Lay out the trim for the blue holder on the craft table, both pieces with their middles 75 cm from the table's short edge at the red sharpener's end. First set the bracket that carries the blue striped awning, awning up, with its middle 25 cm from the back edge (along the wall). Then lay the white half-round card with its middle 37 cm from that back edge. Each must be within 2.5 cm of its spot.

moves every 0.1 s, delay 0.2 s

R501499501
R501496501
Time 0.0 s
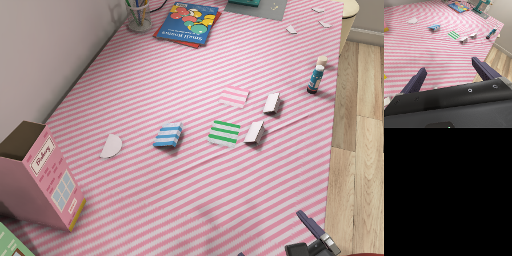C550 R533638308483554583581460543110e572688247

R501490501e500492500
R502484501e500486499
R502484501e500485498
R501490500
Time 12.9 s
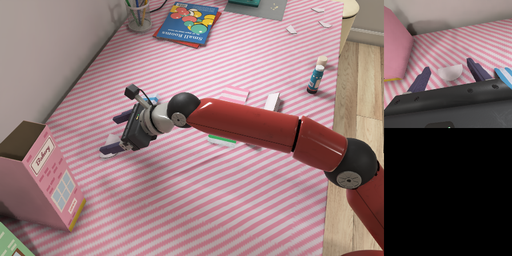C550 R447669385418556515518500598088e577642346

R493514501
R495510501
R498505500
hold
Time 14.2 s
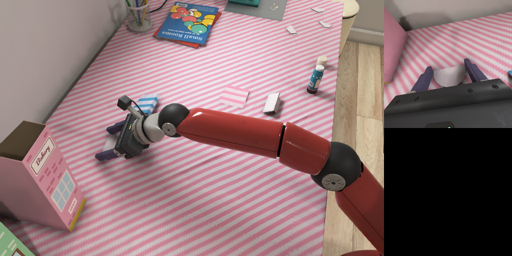C550 R443676386418556515518500598076e574646347

R501480499
R501484500
hold
hold
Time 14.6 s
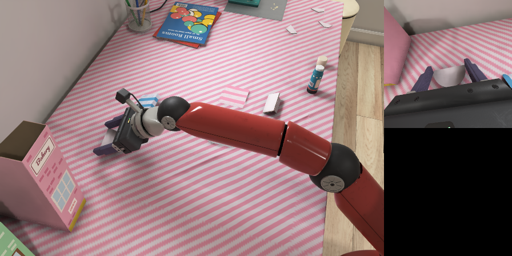C550 R443669386418556515518500598076e573646347

R501499500
hold
R507496503
R516492508
R530487516500502501500
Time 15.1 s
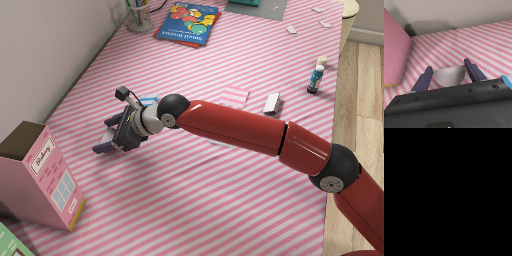C550 R444669386418556515518500598076e573646347

R541486522500503501500
R550488527500504500500
R553493529500505499500
R553497529500506500500
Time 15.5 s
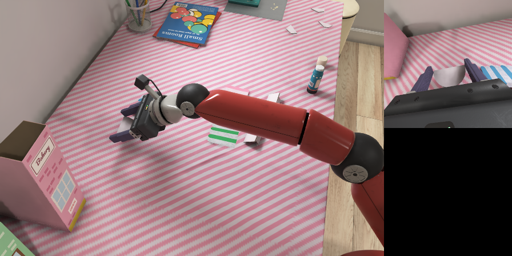C550 R456665393418555517521500598076e582639348

R553500529500506500500
R550505527499505500500
R545512525499504499500
R535520519e523495507
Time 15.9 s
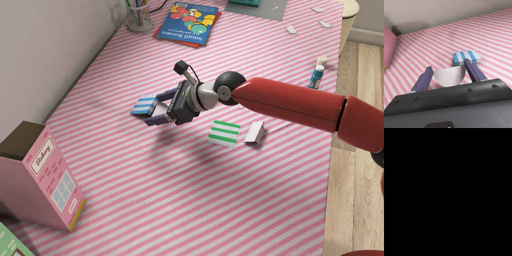C550 R478664405420555524528500596076e599629347

R523524512500501500500e516498510
R514523507e510501509
R508519503e504502507
R504511501e502502504
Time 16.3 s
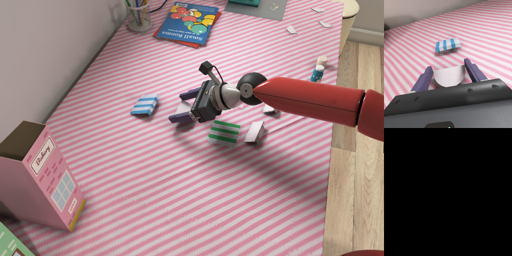C550 R491673412421555526531501595076e610626350

R502504500e500501502
Re499500501
R501500500500500499500
hold
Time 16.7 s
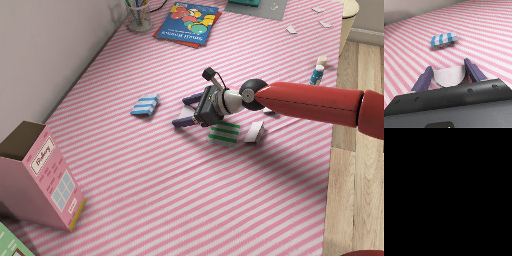C550 R492676413421555526531500595076e610627351

hold
hold
R501499500500500500520
hold
hold
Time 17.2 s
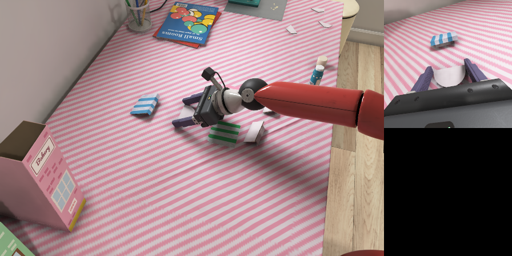C550 R492676413421556526531500595076e610626351

hold
R502495499500500501514
R503486499
R508474497
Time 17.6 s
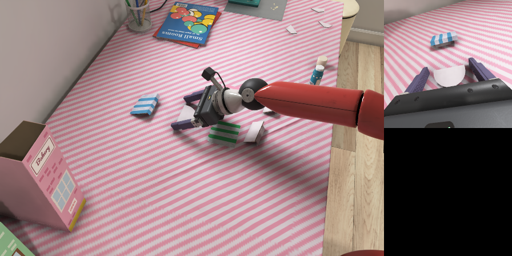C550 R492676413421556526531500595103e611626351

R514465495
R520463493
R522465493
R521471493
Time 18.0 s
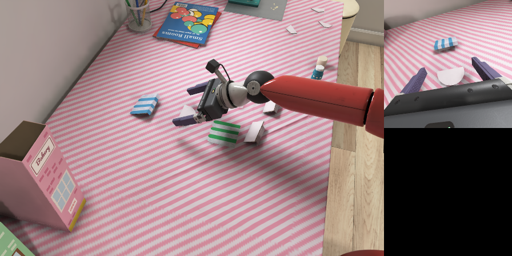C550 R496666411421555526531500595110e614623345

R519478493
R514486495
R507493497
hold
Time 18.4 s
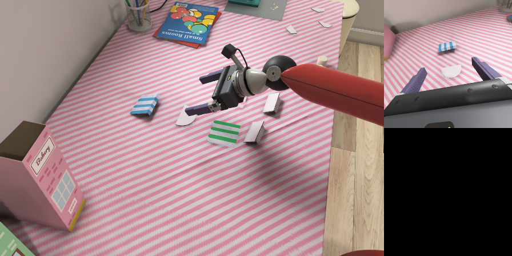C550 R503656409421555526531500595110e618620339

hold
R501499500
hold
hold
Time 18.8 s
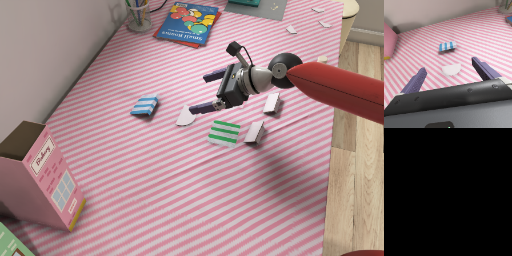C550 R505654408421555526531500595110e619620338

hold
hold
hold
hold
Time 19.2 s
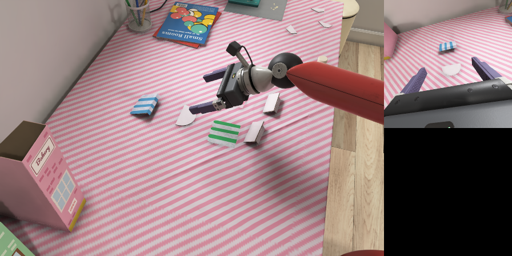C550 R505654408421555526531500595110e619620338

hold
hold
hold
hold
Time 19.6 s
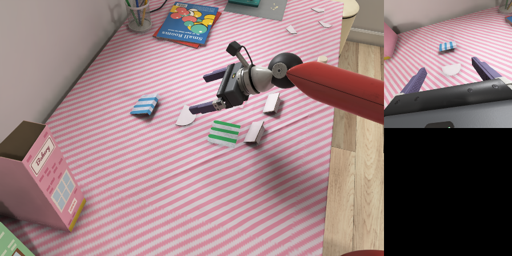C550 R505654408421555526531500595110e619620338

done
